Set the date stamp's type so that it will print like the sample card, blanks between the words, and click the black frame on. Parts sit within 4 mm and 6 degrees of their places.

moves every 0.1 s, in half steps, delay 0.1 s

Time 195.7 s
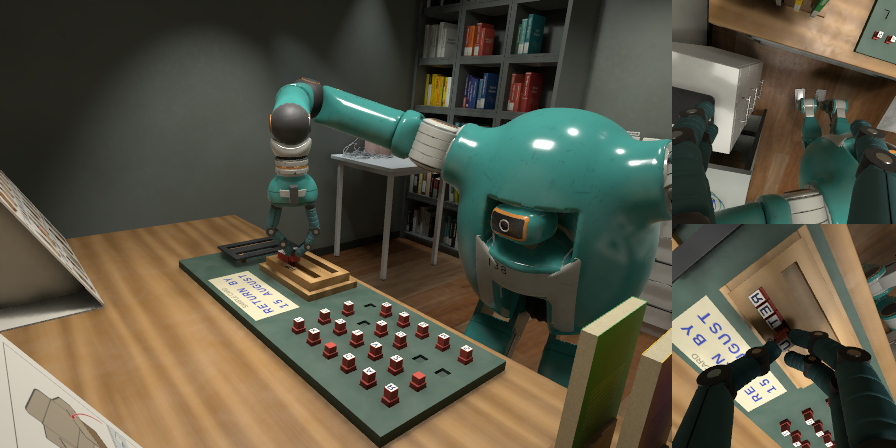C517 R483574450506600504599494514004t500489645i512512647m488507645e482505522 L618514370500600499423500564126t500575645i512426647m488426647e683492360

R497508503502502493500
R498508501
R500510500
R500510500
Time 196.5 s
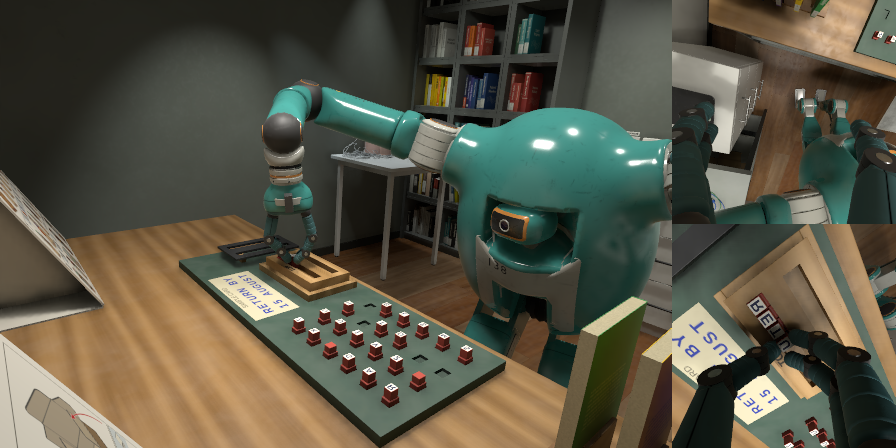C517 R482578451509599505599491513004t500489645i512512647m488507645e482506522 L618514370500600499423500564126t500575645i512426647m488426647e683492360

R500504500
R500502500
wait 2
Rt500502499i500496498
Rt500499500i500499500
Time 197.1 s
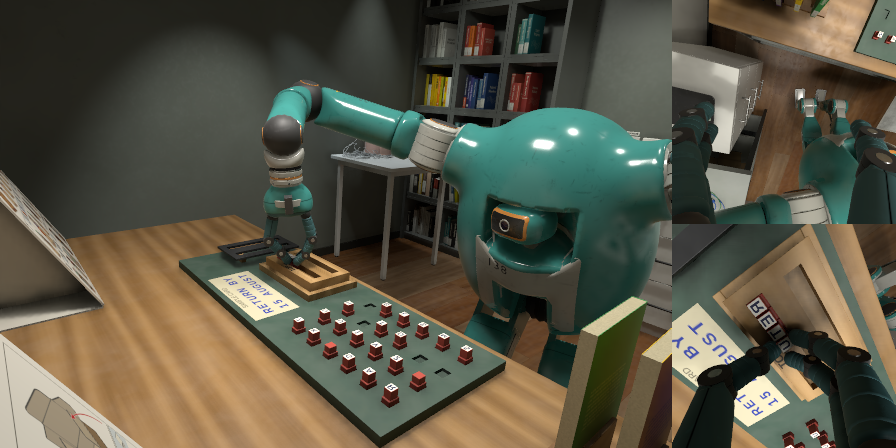C517 R482578451509600505599491513004t500489645i512513647m488507645e482506522 L618514370500600499423500564126t500575645i512426647m488426647e683492360

Rt500498500i500501500m500502500
Rt500497500i500503500m500503500
Rt500495500i500504499m500505500
Rt500491501i500507500m500509501
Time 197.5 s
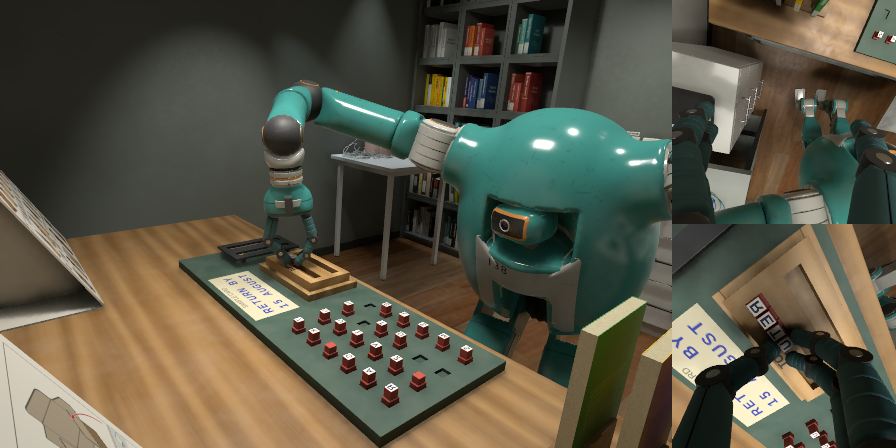C517 R482579451509600505599491513008t500487644i512515647m488510645e482506521 L618514370500600499423500564126t500575645i512426647m488426647e683492360

Rt500490501m500509501
Rt500490501i500503500m500507501
Rt500491501m500504501
Rt500492502
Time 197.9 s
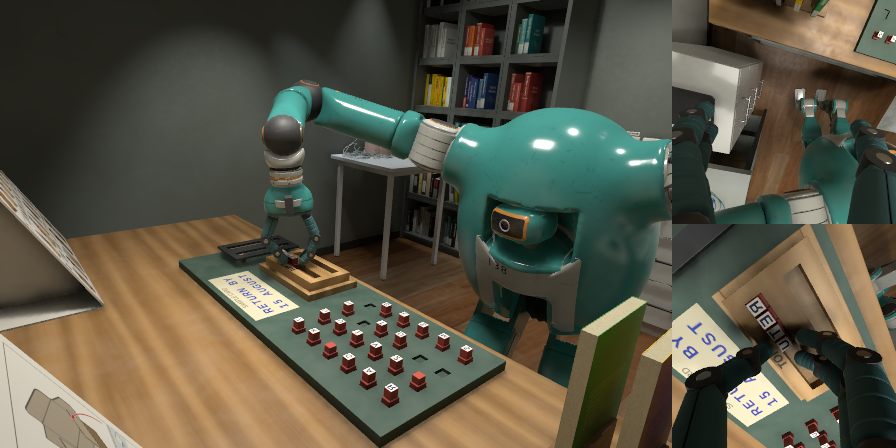C517 R482578451509600505599491513022t500480644i512520647m488518646e482506521 L618514370500600499423500564126t500575645i512426647m488426647e683492360

R500492500
R500476500m500501500
R504466491t500501500
R511468474t500504499
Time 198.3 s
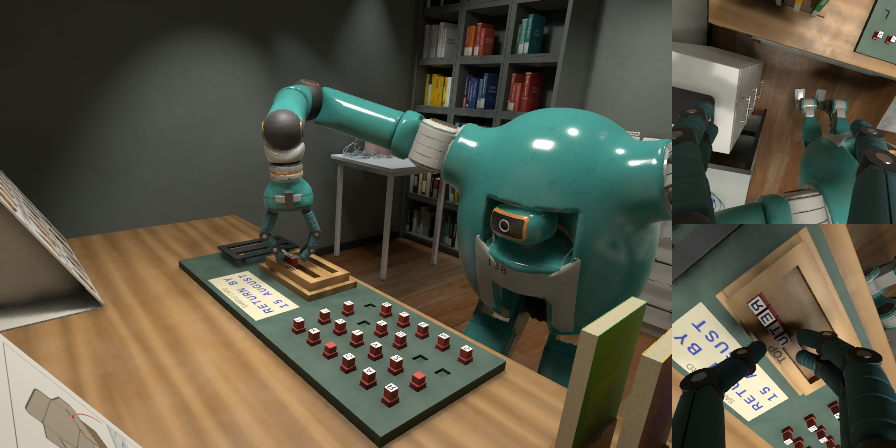C517 R482574450509600505599491513028t500474646i512520647m488519646e482506521 L618514370500600499423500564126t500575645i512426647m488426647e683492360

R521478450t500505499
R532486429e488488429
R538494416e490486413
R539498412499500502500
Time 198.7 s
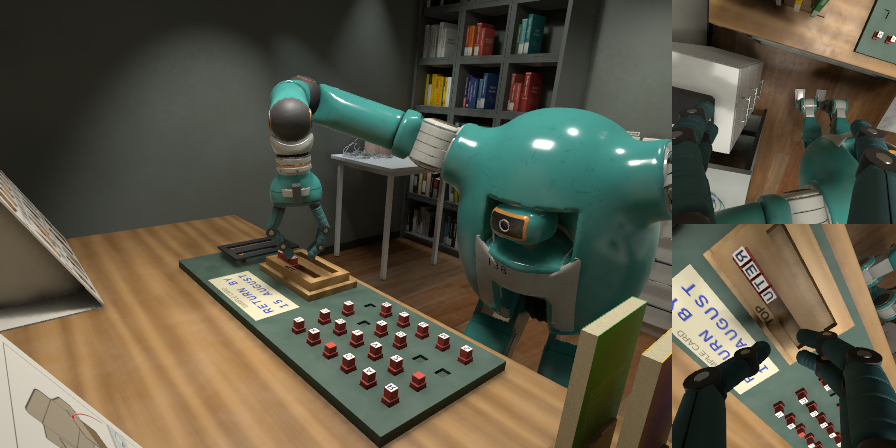C517 R488571436509599505599491513024t500479645i512520647m488520646e479503507 L618514370500600499423500564126t500575645i512426647m488426647e683491360

R541500409
R542500407
R543500409
R543500409499500502500
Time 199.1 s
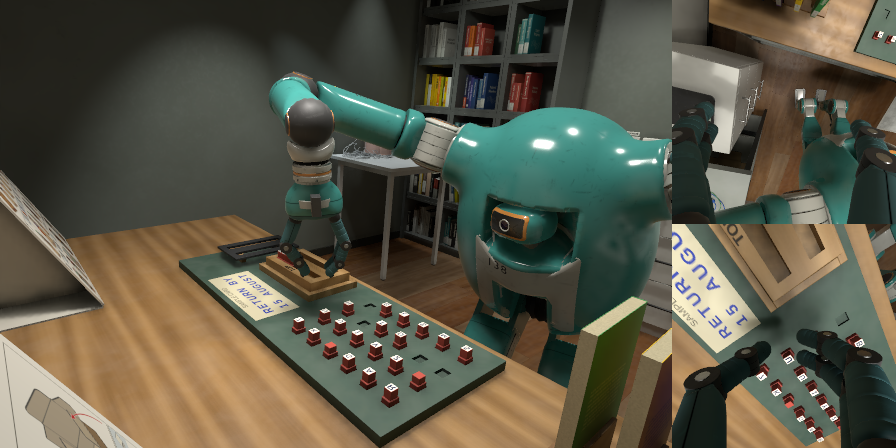C517 R497571416508600505599491513024t500479645i512520647m488520646e480504486 L618514370500600499423500564126t500575645i512426647m488426647e683491360

R541500409
R540498407e531498406
R541498409498498501500
R543500409499498502500
